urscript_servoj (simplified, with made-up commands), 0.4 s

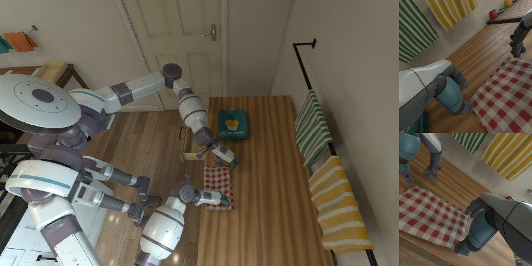R joints 91 48 -82 120 31 -75 75, 686 -111 842, 5 1 -100, 100 3 5, 90, tips 21 3 154, 30 114 155, 6 114 155. L joints 107 46 -97 109 42 -57 67, 752 101 852, 3 -2 -100, -97 23 -4, 45, tips 22 -25 153, 30 -90 154, 6 -90 154. Torso joints 436. Base. Camera 759 -404 1886, -15 57 -81, 99 9 -12
right: servoj([1.5846, 0.8364, -1.4371, 2.0895, 0.5329, -1.3108, 1.3075])
right: rq_move(61)
right: set_thumb([0.021, 0.003, 0.154])
right: set_index([0.030, 0.114, 0.155])
right: set_middle([0.006, 0.114, 0.155])
left: servoj([1.8614, 0.7999, -1.7010, 1.9103, 0.7266, -0.9978, 1.1656])
left: rq_move(159)
left: set_thumb([0.022, -0.025, 0.153])
left: set_index([0.030, -0.090, 0.154])
left: set_middle([0.006, -0.090, 0.154])
set_torso([0.436])
set_base([0.000, 0.000, 0.0000])

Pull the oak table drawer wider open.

right: servoj([1.5906, 0.8832, -1.4408, 2.1618, 0.4890, -1.2981, 1.3205])
right: rq_move(101)
right: set_thumb([0.021, 0.014, 0.154])
right: set_index([0.030, 0.105, 0.155])
right: set_middle([0.006, 0.105, 0.155])
left: servoj([1.8731, 0.9217, -1.6750, 2.0509, 0.7265, -1.1388, 1.2713])
left: rq_move(176)
left: set_thumb([0.022, -0.030, 0.153])
left: set_index([0.030, -0.086, 0.154])
left: set_middle([0.006, -0.086, 0.154])
set_base([0.000, 0.000, 0.0001])
